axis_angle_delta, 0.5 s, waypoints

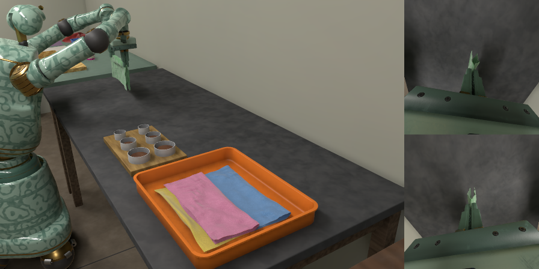R 580 -122 189, -1 0 -100, -100 3 1, 2. L 591 130 190, -2 0 -100, 100 -4 -2, 2. Base. Camera 55 -1820 606, 43 80 -41, 87 -49 -4

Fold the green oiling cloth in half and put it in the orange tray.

right position: -5.5 -0.4 1.0; rotation: -0.08 0.16 -0.98 1.6; gripper: 0.5
left position: -5.8 -0.3 0.9; rotation: -0.59 -0.13 -0.80 1.1; gripper: 0.4
base: 0.0 0.0 0.0
